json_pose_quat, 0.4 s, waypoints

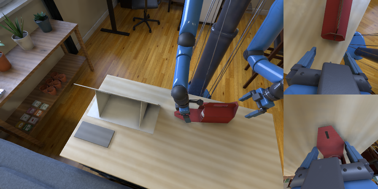R 539 48 21, -19 32 -93, -86 -51 0, 89. L 391 298 112, 19 -33 -93, -86 -51 0, 94. Base. Camera 1037 71 847, -46 -33 -82, -55 83 -2
{"right": {"position": [0.539, 0.048, 0.021], "rotation": [0.094, -0.853, 0.485, 0.166], "gripper": 0.089}, "left": {"position": [0.391, 0.298, 0.112], "rotation": [0.096, 0.853, -0.484, 0.167], "gripper": 0.094}, "base": [0.000, 0.000, 0.000]}

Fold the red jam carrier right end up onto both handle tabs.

{"right": {"position": [0.532, 0.062, 0.063], "gripper": 0.084}}
